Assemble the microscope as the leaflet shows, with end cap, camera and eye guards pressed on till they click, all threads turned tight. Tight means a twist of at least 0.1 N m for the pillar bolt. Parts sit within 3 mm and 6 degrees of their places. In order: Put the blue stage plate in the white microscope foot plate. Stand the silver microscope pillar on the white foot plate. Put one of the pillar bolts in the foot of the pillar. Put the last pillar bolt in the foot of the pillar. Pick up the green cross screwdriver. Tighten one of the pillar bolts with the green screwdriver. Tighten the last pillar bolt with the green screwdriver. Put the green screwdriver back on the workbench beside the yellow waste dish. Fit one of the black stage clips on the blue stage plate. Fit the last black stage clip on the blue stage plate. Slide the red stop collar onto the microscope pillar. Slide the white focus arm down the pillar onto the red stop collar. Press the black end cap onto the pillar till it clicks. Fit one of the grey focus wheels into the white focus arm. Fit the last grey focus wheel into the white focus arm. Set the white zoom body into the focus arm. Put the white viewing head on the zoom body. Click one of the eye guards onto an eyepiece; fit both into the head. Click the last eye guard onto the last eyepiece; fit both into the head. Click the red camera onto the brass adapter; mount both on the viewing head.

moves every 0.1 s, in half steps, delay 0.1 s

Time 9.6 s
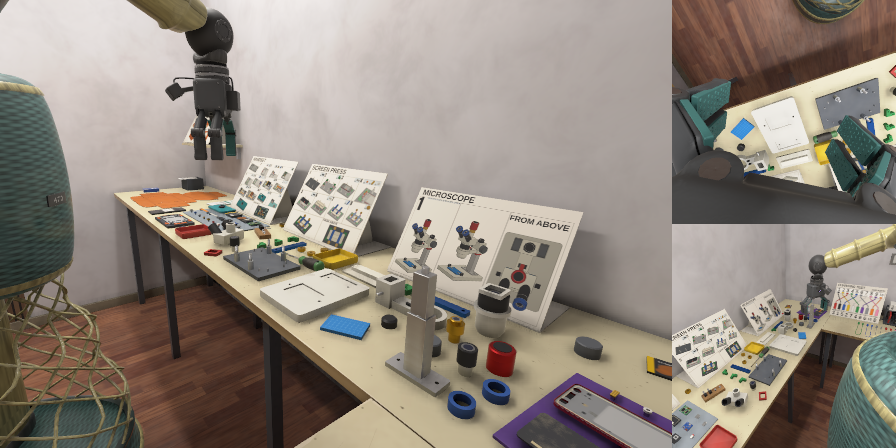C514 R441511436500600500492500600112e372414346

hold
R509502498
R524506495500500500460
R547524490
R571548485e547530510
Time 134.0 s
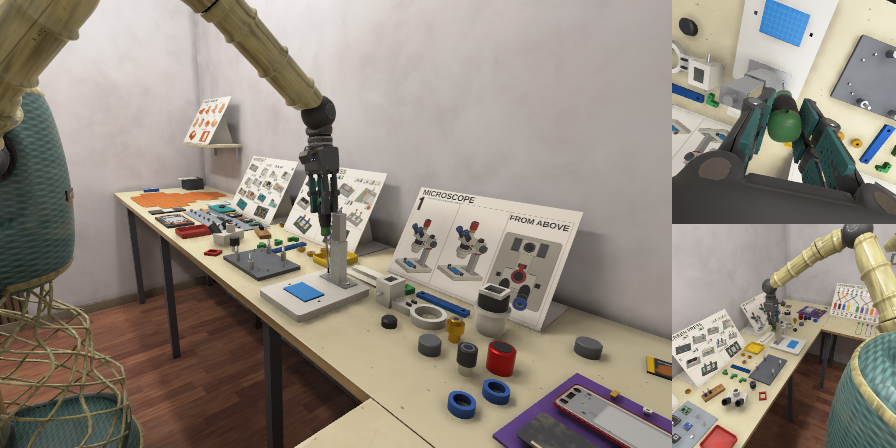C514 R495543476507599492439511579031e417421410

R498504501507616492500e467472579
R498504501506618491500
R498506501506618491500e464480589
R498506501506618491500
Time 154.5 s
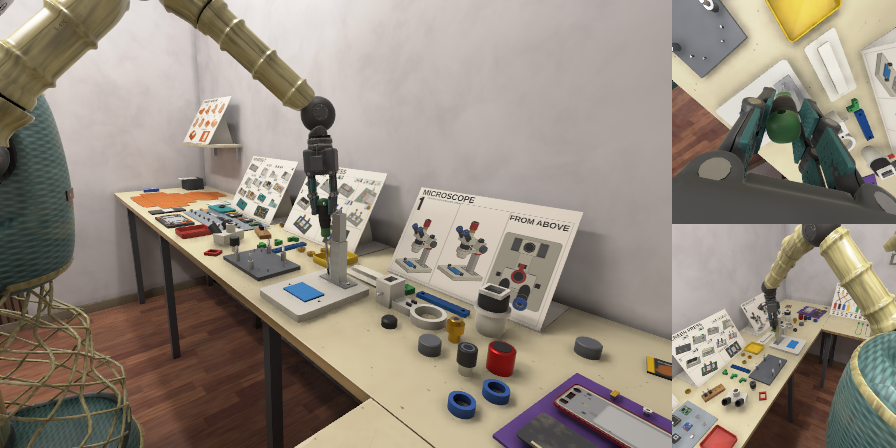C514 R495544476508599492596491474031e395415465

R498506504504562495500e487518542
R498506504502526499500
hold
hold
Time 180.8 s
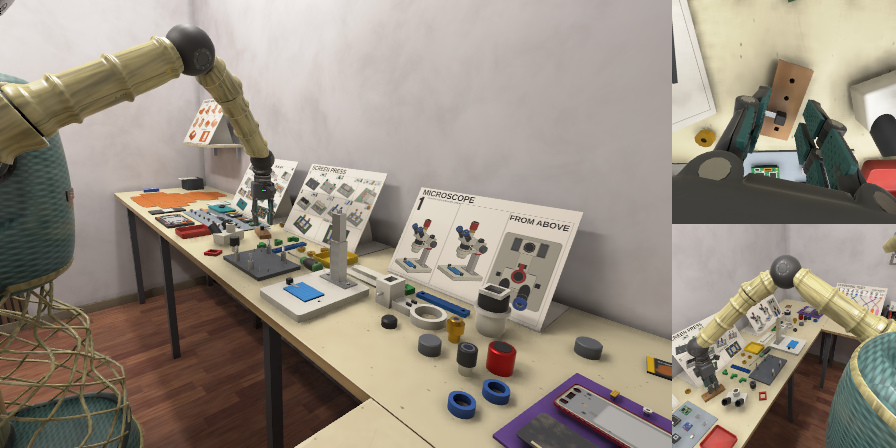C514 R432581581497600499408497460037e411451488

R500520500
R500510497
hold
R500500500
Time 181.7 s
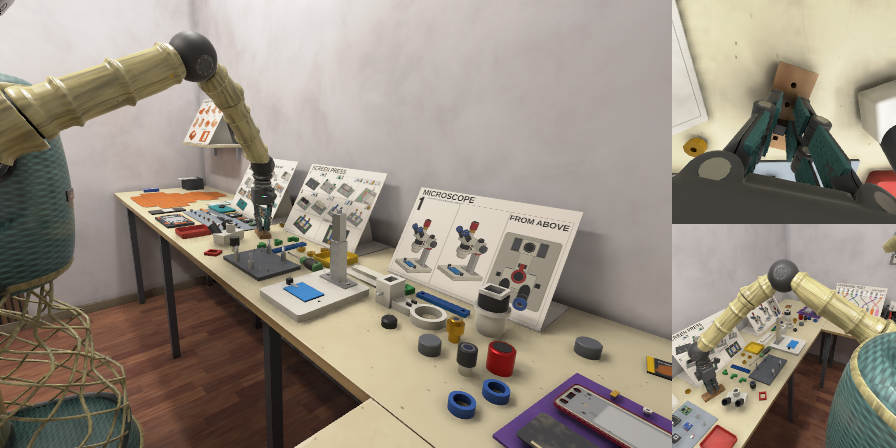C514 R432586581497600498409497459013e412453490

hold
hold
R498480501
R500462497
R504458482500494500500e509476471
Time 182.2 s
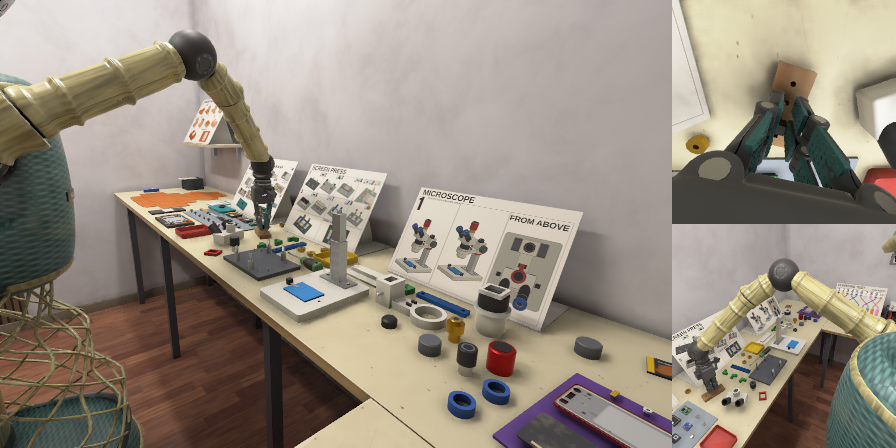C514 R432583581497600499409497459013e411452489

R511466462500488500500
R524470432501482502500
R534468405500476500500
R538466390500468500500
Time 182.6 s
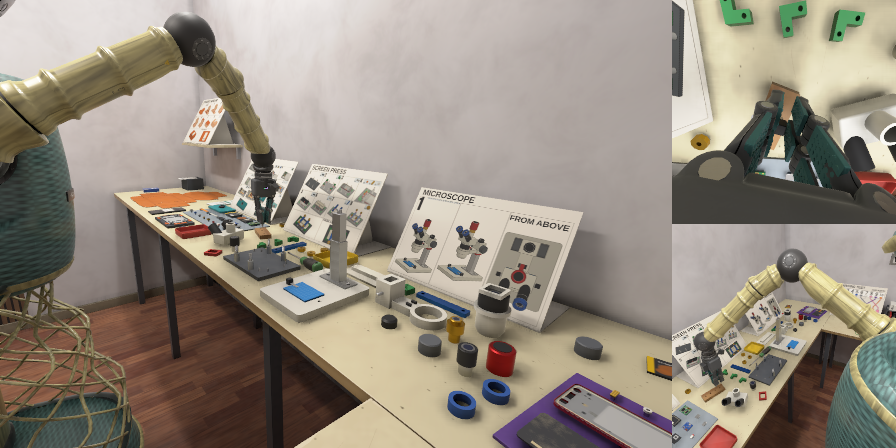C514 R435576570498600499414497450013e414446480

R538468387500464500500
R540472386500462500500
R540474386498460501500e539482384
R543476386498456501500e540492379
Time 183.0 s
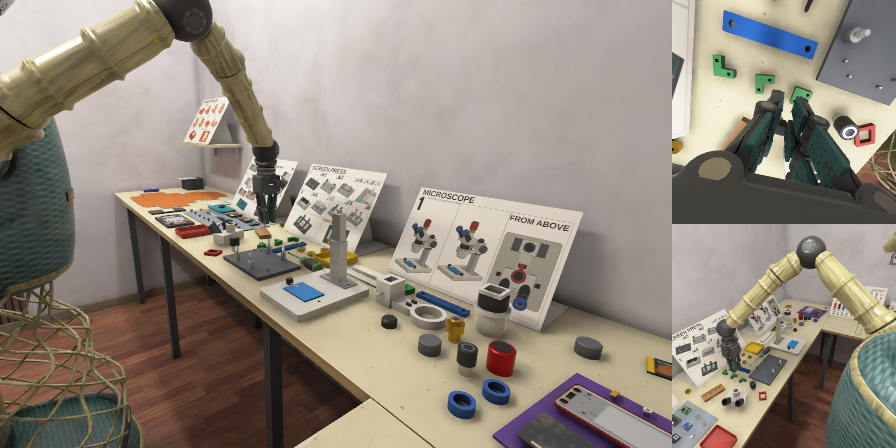C514 R443569546498600500430499428013e421437458

R547482385500456500500e535496379
R549486384500454500500e530500379
R548486387500454500500e525506379
R548490387500452500500e520512379
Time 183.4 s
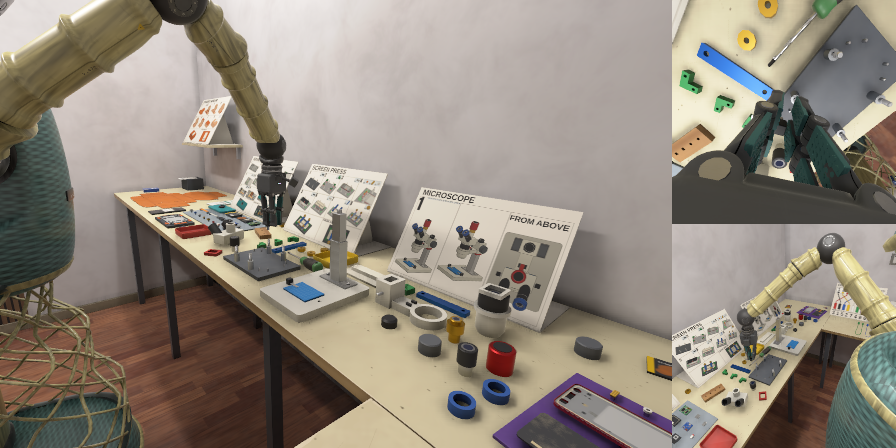C514 R453565521498600500458499409013e428436431

R549490384499452498500e516516376
R550492386499452498500
R550490386499452498500
R548492387500454500500
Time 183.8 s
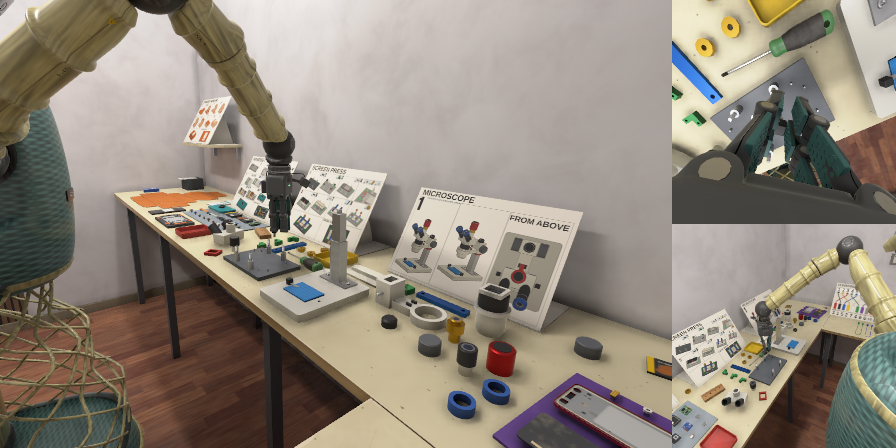C514 R463563496499600500493500400013e431439404

R551492388500454500500e496532384
R551494388499456498500e493538386
R553496386499456498500
R554500388499458498500
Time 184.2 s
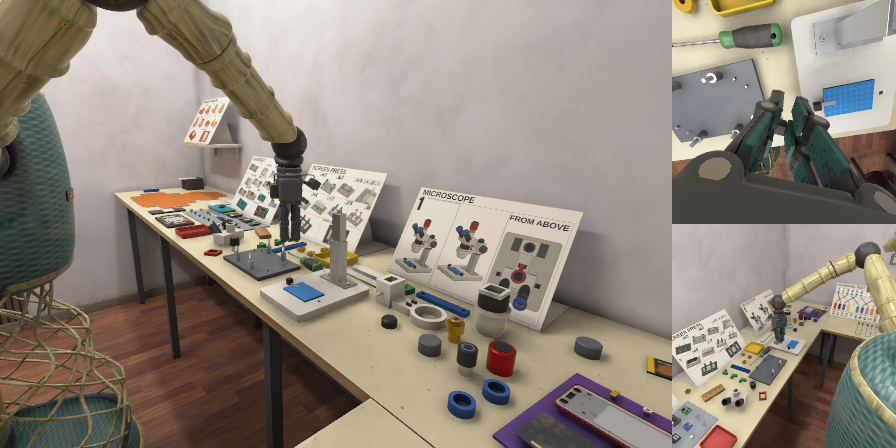C514 R474562471499600500527501404013e430446378

R557506393499460498500
R563520401499464498500e491548427
R569534409499466498500e499554441
R568550424499470498500
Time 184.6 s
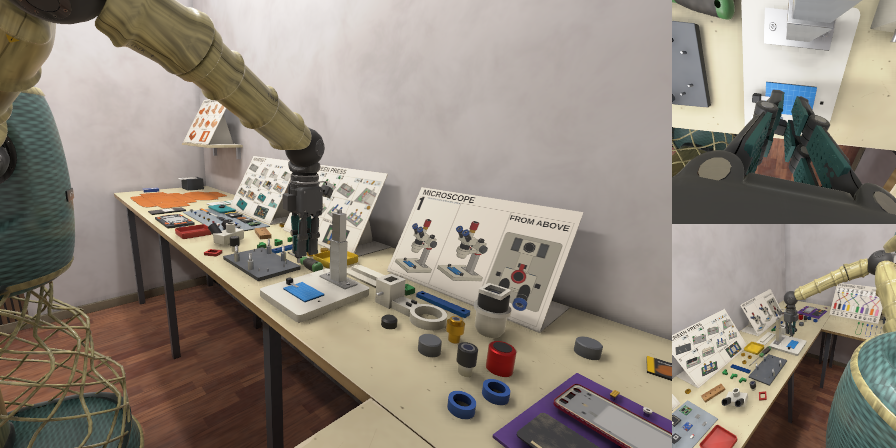C514 R486565449500600501554501416013e426455358

R561558445499476498500
R539554471499486498500
R516540491499494498500
R503522500
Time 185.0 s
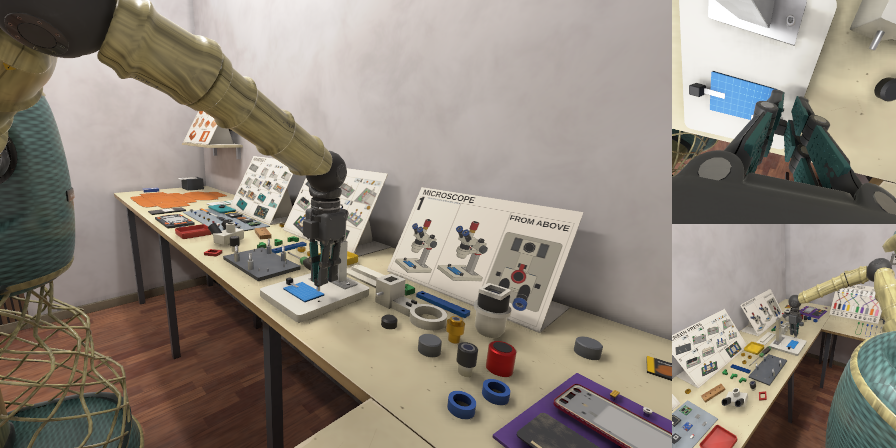C514 R497576438499600501566501425013e428464354

R500508503
hold
R500500500
hold
hold
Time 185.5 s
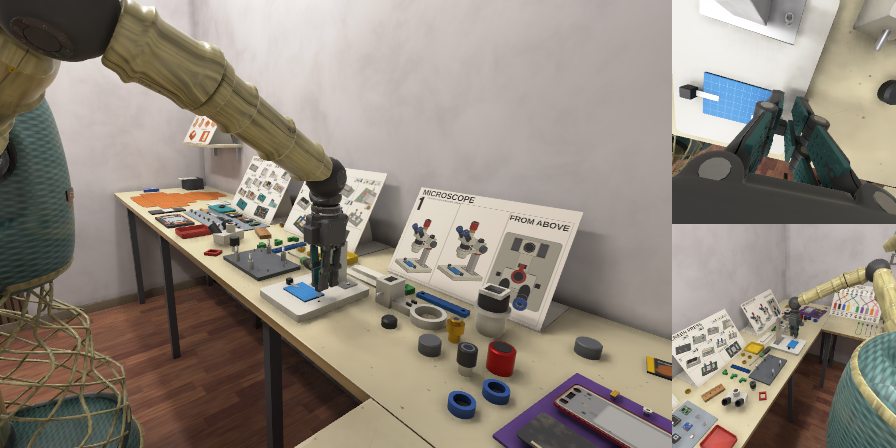C514 R497578438500600500566500425013e429465355

hold
hold
R500498503
R498498504
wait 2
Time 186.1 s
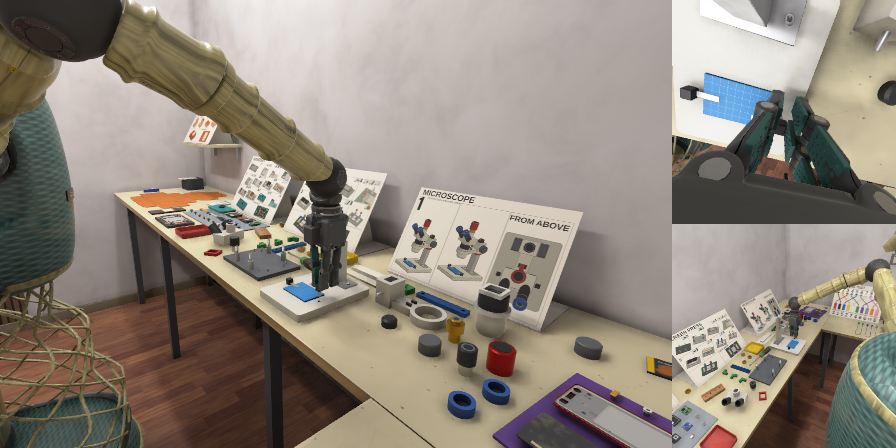C514 R497578438500600500566500425013e429465355

hold
R500506500500498500500
R498514501
R498518501
R498520501
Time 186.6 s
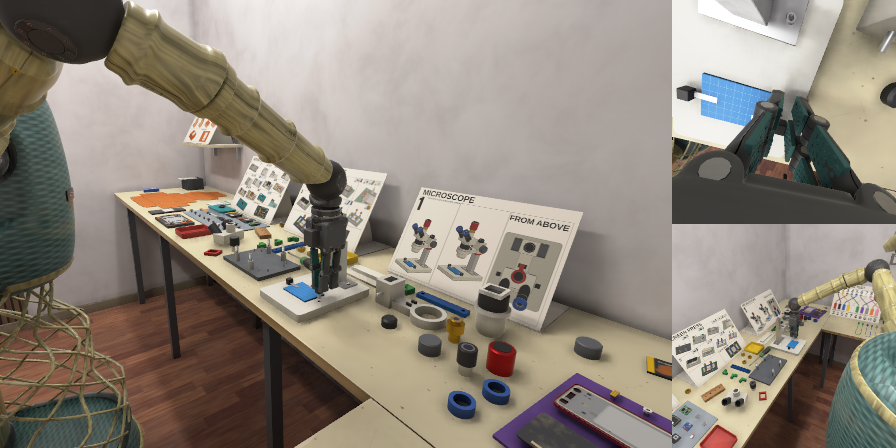C514 R497580438500600500567500425013e430466355

R500522500e507514502
R500522500e507514502
R498516501e504508502
R498504501e501502502
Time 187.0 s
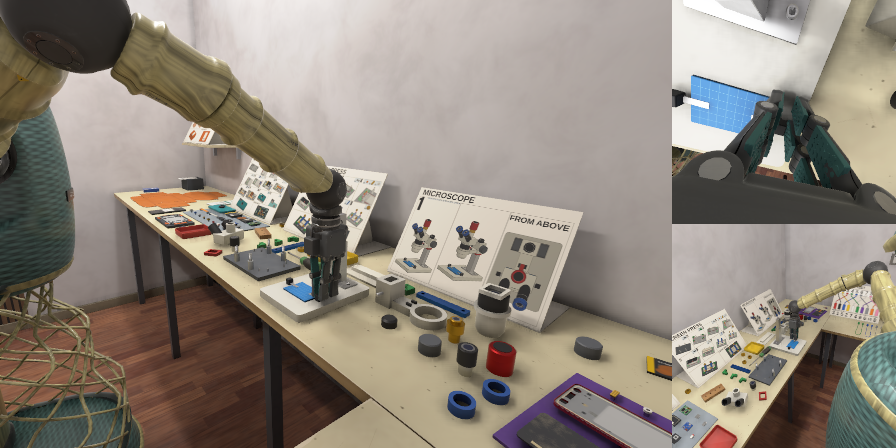C514 R497585438500600500567500425013e431468356

Re500502500
hold
R500502500500500500511
R500500500
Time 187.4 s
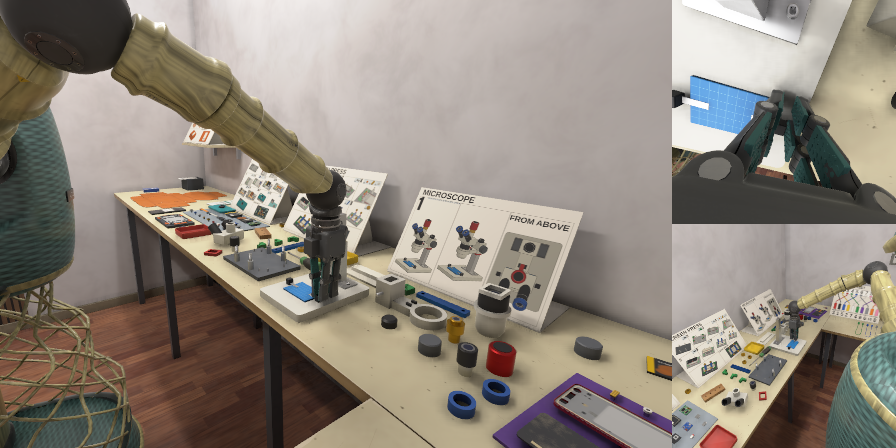C514 R497585438500600500567500425013e431468356

hold
R498496501
hold
hold
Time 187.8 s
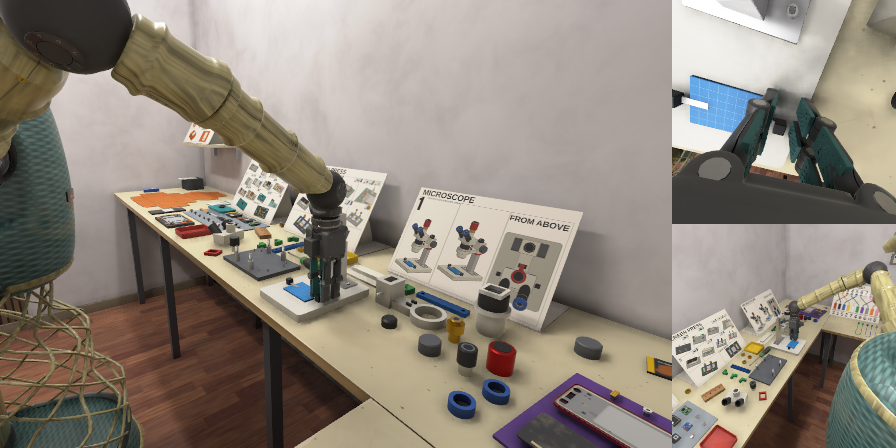C514 R497585438500600500567500425024e431468356

hold
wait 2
R498482501
R494466502
R476464511
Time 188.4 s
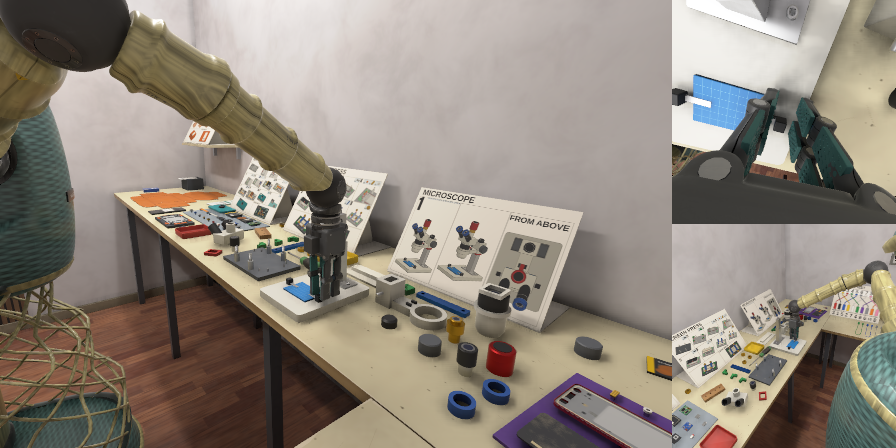C514 R497582438500600500567500425024e431467356

R453476520500500500528
R424484532e487480492
R398486541e488480494
R386486547e488472501
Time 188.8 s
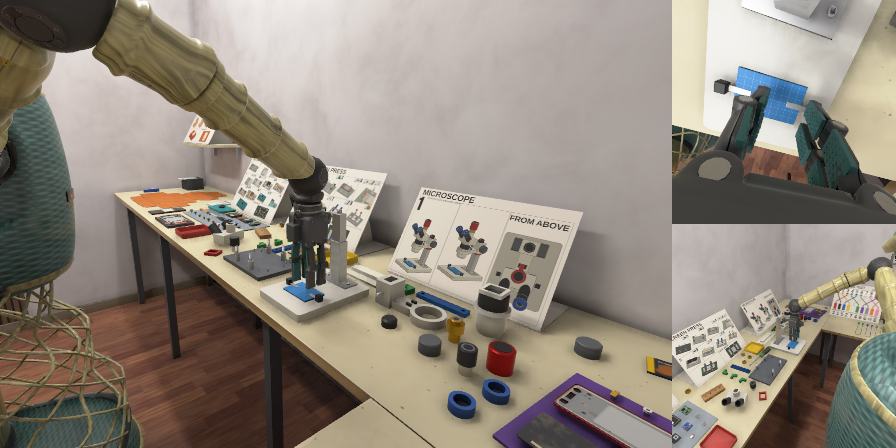C514 R484577444500600500567500425051e428463354

R382486552e492468513
R386486557500510503500e496466525
R385488560500520503500e499462538
R388490563500528500500e502458550
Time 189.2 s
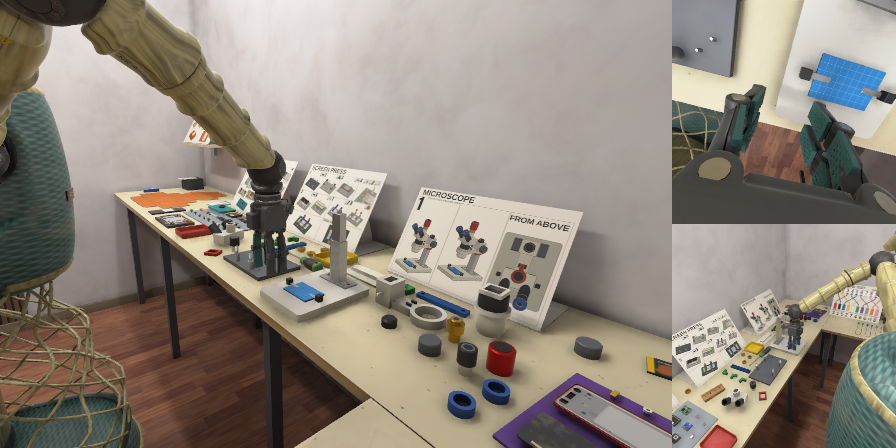C514 R460575455500600500563500422052e426456357

R390490567500534500500e505456564
R394492571501538502500e507456577
R394498576501540502500e508456591
R399502582501542502500e510458607
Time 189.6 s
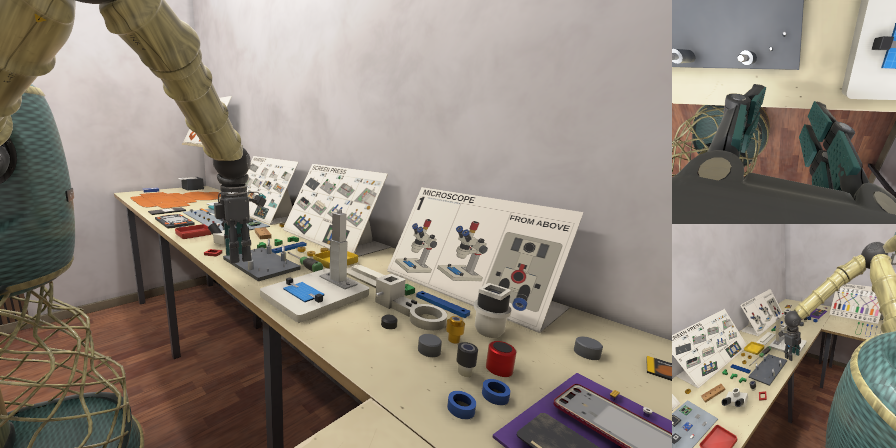C514 R437573469501600500541499409052e427446370

R404506589501544502500e509462623
R415514597501544502500e510470637
R429520605501542502500e507480647
R437524614502540503500e502490650
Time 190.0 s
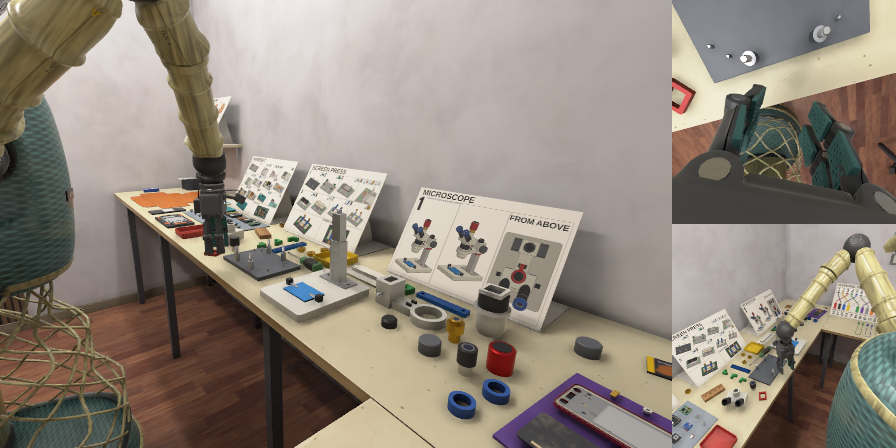C514 R418575489501600499510499401052e429437396

R444524616504538502500e497498647
R450526617503534500500e493506642
R455526613501530502500e489514633
R465526591501520502500e489518603
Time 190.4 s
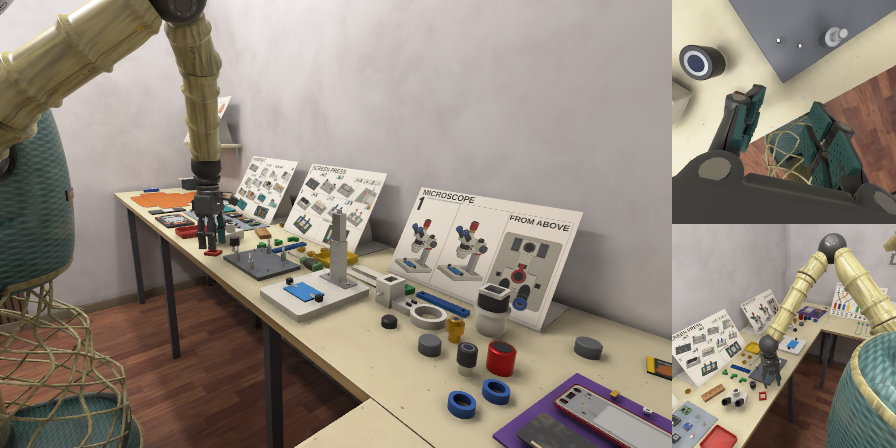C514 R407580513501600499484499401052e428436429

R476524562503510500500e494518569
R489516533
R495506514
R499502506
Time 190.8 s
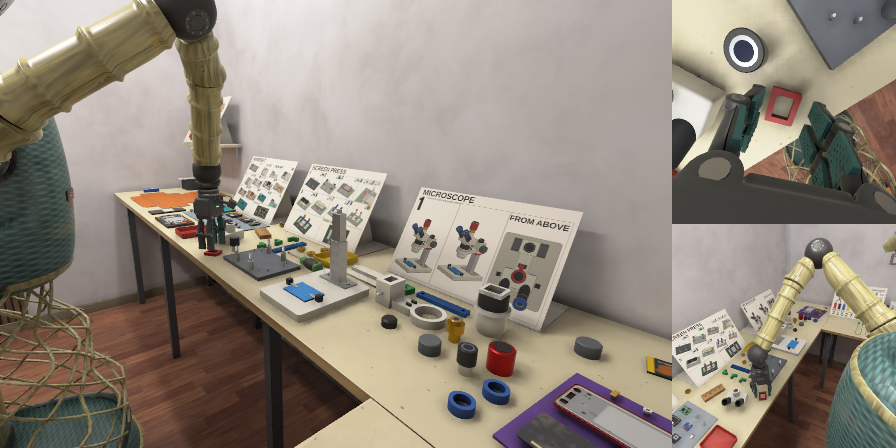C514 R403585524500600500477500403052e427439445

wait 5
R500500500
hold
hold
R499514498
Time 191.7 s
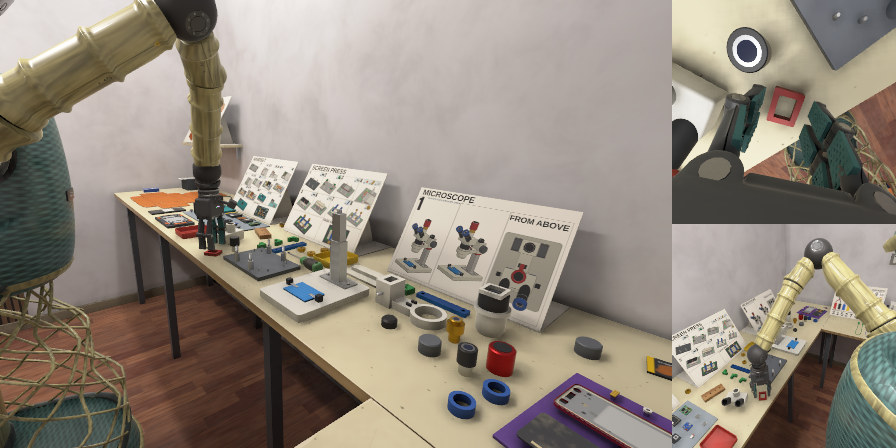C514 R403585525500600500477500403052e427440446

R498528497498500501500
R499530498
R502522499
R500512500
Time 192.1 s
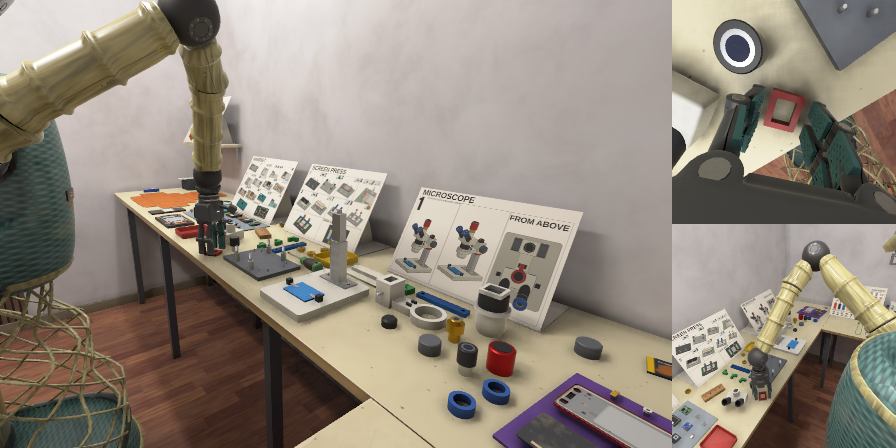C514 R402589524500600500477499403052e428442448

hold
R500500500
hold
R500498500500500500472
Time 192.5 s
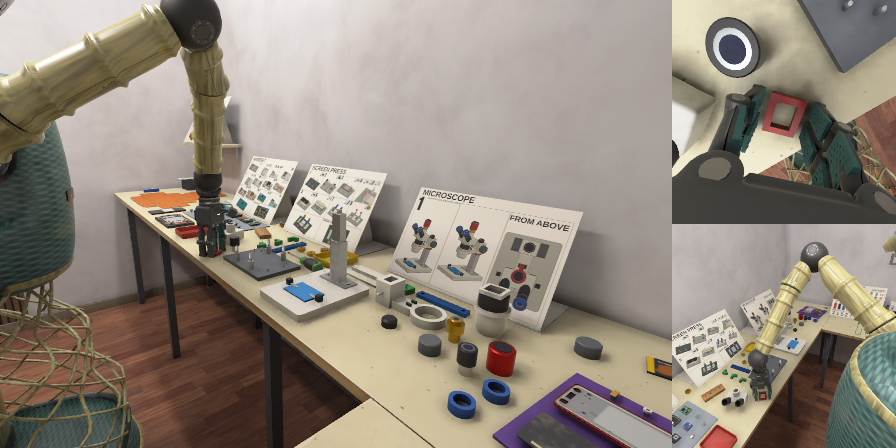C514 R402591524500600500477499403052e428443449

hold
hold
hold
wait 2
R500482500
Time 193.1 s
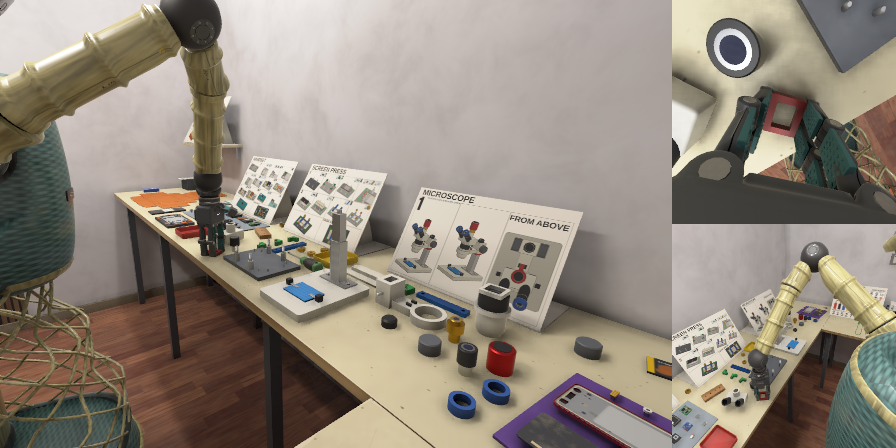C514 R402591524500600500477500403037e428443449

R505462496e497482470
R523446483500504500500e501478444
R545440469500508500500e504476422
R568434457500512500500e506476401
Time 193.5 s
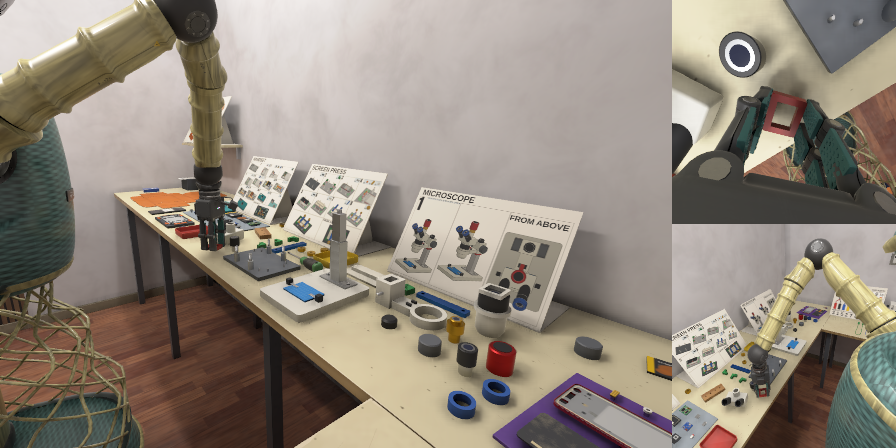C514 R404584523500600500476500403037e428439443

R582428446499514498500e505478389
R588426445497516500500
R593428444498518501500
R596436444500520500500
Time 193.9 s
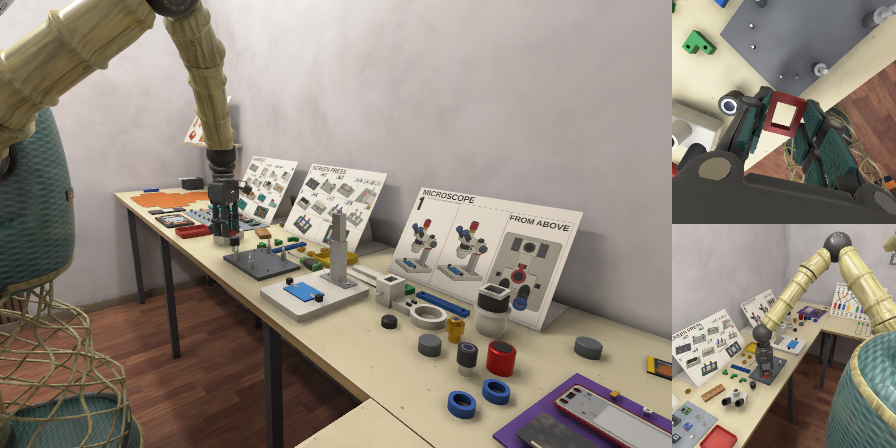C514 R421569512500600500466500406037e428434420

R600440443499520498500e491494410
R600442446499520498500e492500422
R602444447499522498500e492502429
R604448445499522498500e492502439
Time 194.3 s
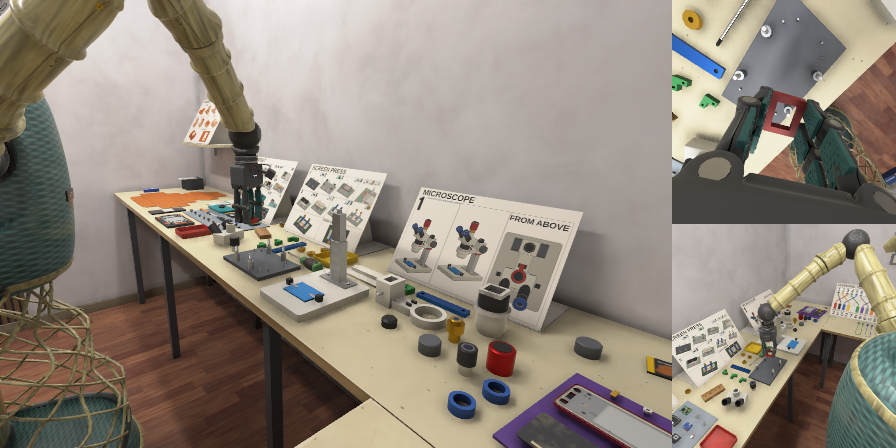C514 R441556500499600500453500412037e426433399

R606450444497520500500e492504446
R606454441499520498500e494508452
R604458443499520498500e496508458
R606460441499518498500e498510467
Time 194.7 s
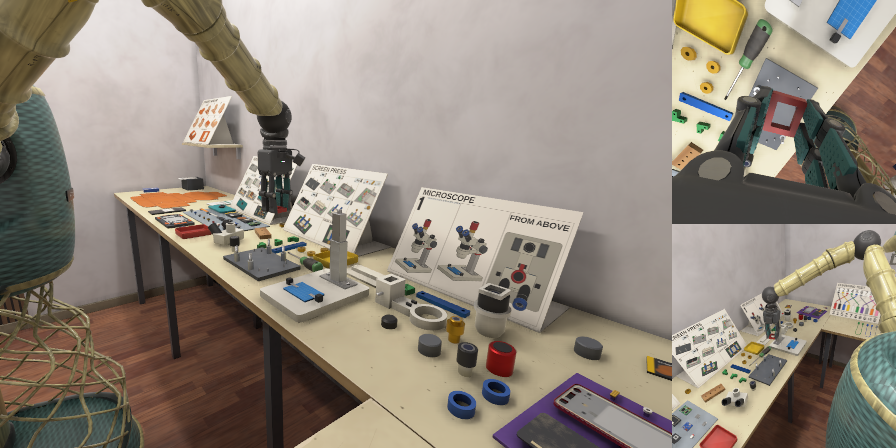C514 R464545487499600500440500420037e425435386

R609460442499518498500e501512474
R607462443499518498500e503514480
R608462445499516498500e506514488
R596470451499510498500e509516496
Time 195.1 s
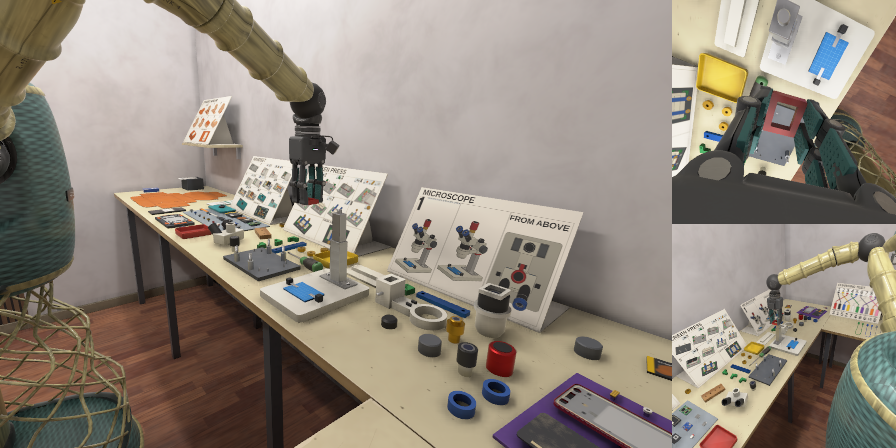C514 R487536474500600500429500429037e425438379

R582482459499506498500e510516500
R549502476e510514503
R518520491e508510504
R503518500e505504504
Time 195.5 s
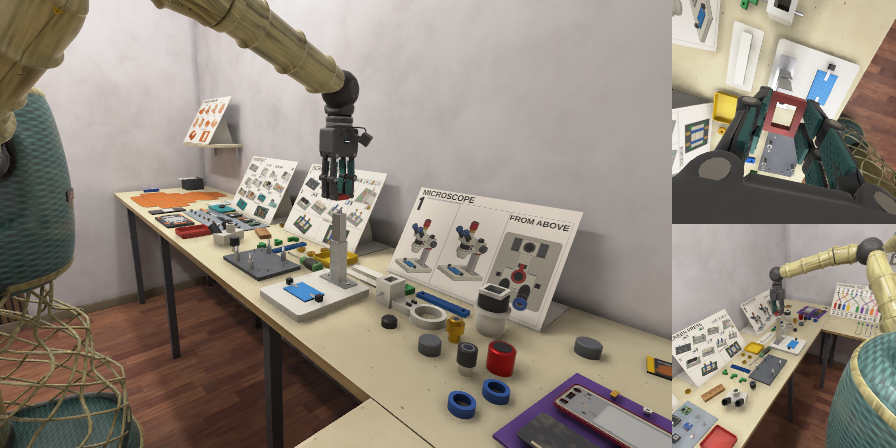C514 R504532465499600500425500433037e427442378

R500508503e503502500
hold
hold
hold
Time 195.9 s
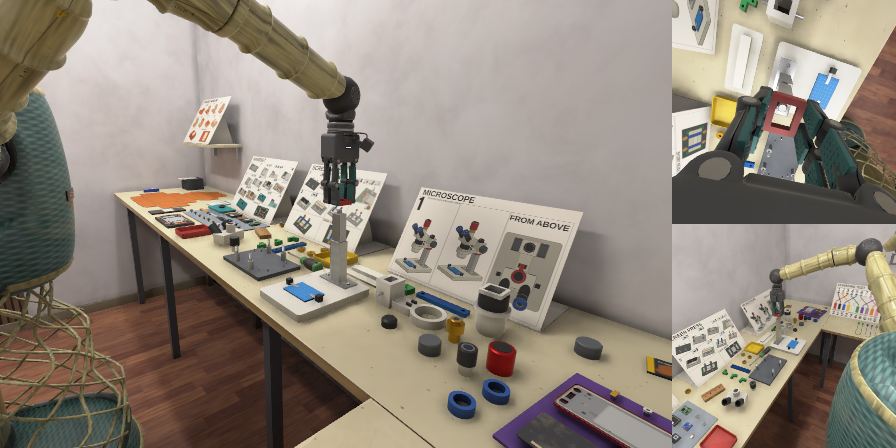C514 R504535465500600500426500433037e428442378

R498498501
hold
R497498502
hold
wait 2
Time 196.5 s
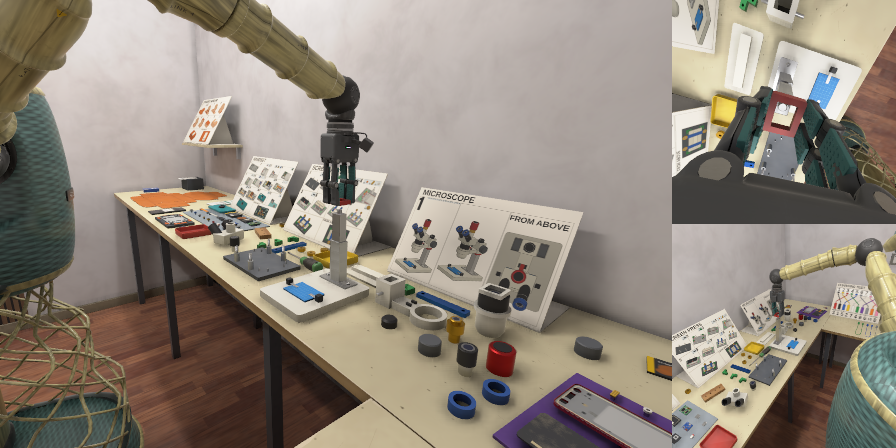C514 R504535465500600500426500433037e428442378

R501502502
R502508503
R502510503
R501510502
R498514501
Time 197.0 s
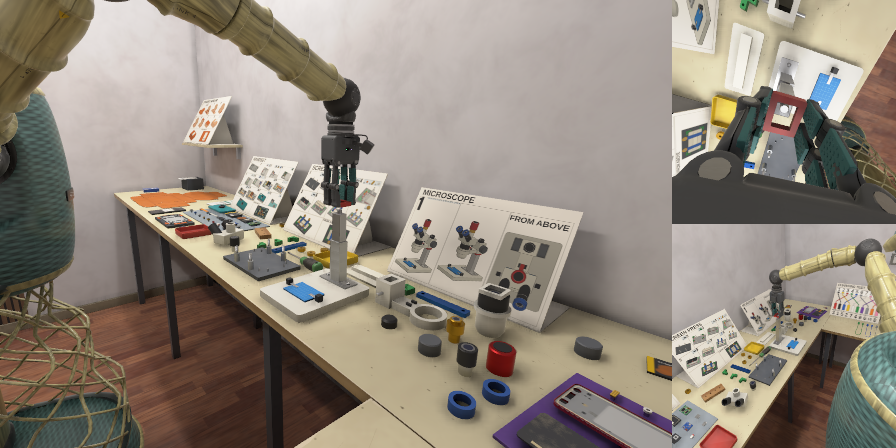C514 R504536465500600500426500433037e428443379

R497522500
R498528501
R500526500
R500514500
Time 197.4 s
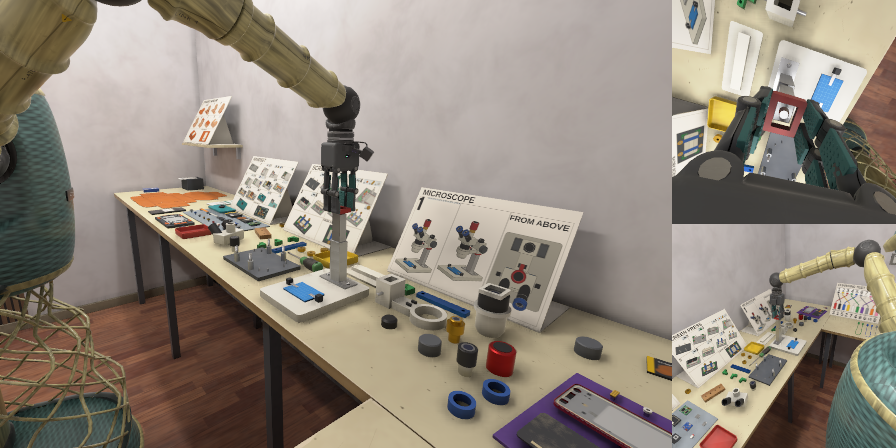C514 R504541465500600500426500433037e429444380

hold
hold
hold
R498520501
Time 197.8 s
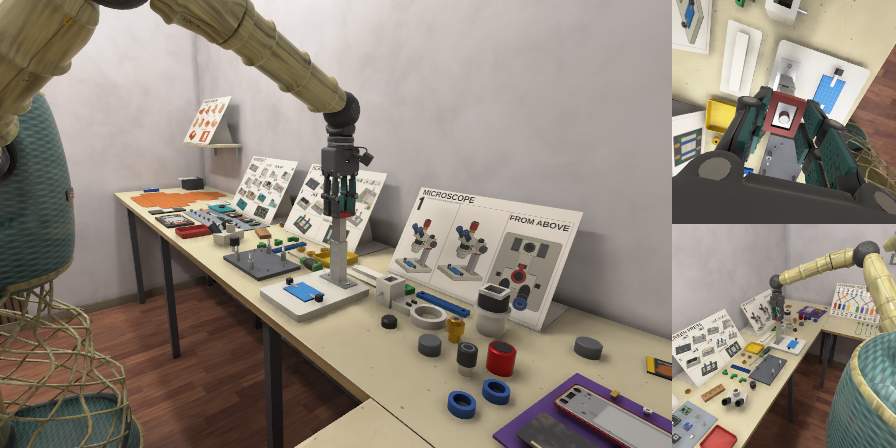C514 R504543465500600500426500433037e430445380

R498544501e511518502
R498560501e515526504
R500562500e515526504
R498548501502502499500
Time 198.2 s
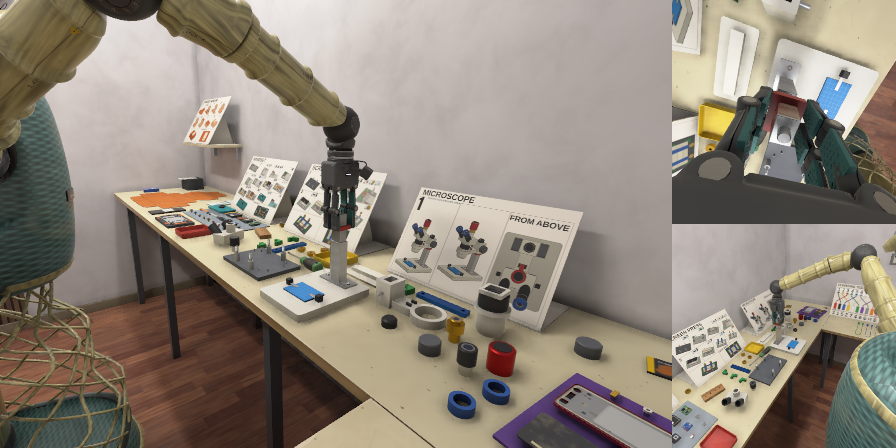C514 R504552465500600500426500433037e432448380

R498532501
R498516501
hold
hold
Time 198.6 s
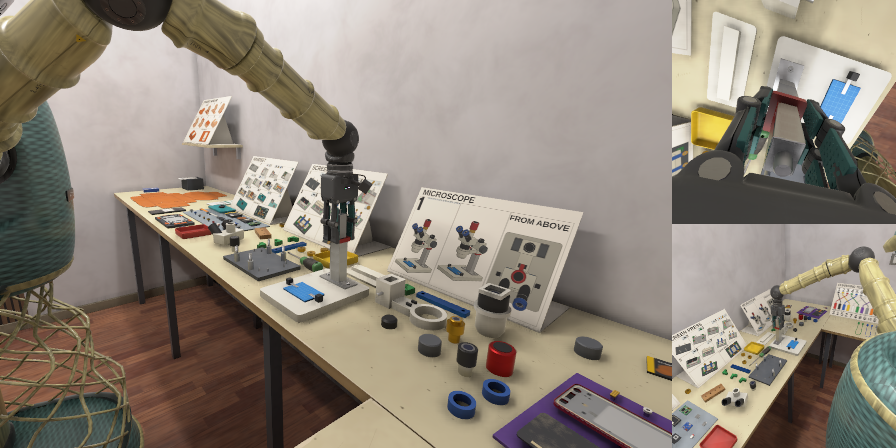C514 R504558465500600500425500434037e433451381

R498500501500500500510
R498498501
hold
hold
hold
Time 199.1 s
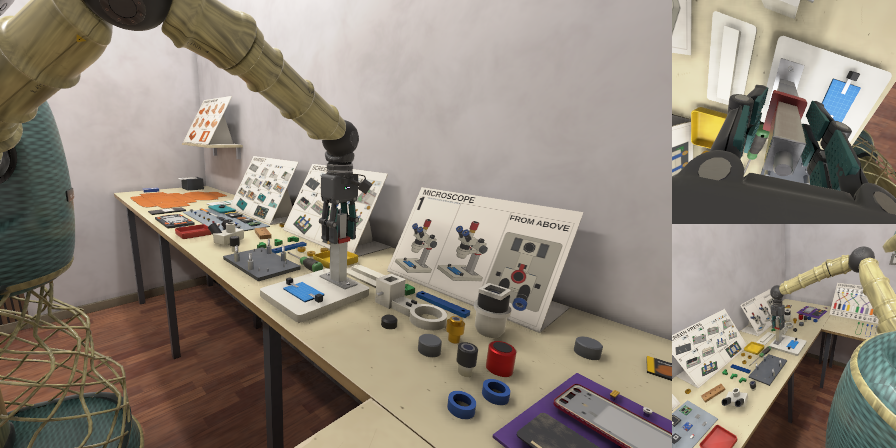C514 R504558465500600500425500434048e433451381

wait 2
R500478500
R504458495500500500520
R516454481
R533468463
